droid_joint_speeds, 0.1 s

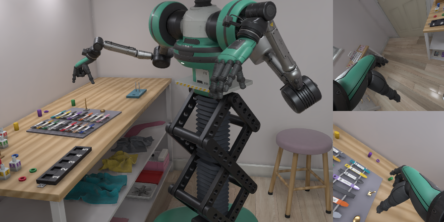R joints -32 38 58 109 34 -76 31, 258 -667 169, 0 -1 -100, 52 -85 1, 72, tips 15 -12 123, 16 105 124, 6 44 74, -10 40 66, -21 39 59. L joints -4 44 50 138 65 -109 9, 321 404 333, 0 0 -100, -100 0 0, 96, tips 15 12 123, 21 -106 124, 4 -106 125, -13 -107 122, -28 -104 102. Torso joints 299. Base. Camera 1012 1027 576, -58 -75 -31, -79 62 -4

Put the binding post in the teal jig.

[0.01, -0.11, -0.16, -0.13, -0.06, 0.28, -0.09, 0.33, 0.000, 0.050, 0.020, 0.000, -0.060, 0.020, 0.000, 0.000, 0.000, 0.000, 0.000, 0.000, 0.000, 0.000, 0.000, 0.00, 0.00, 0.00, 0.00, 0.00, 0.00, 0.00, 0.00, 0.000, 0.000, 0.000, 0.000, 0.000, 0.000, 0.000, 0.000, 0.000, 0.000, 0.000, 0.000, 0.000, 0.000, 0.000, 0.000, 0.000, 0.000, 0.00]
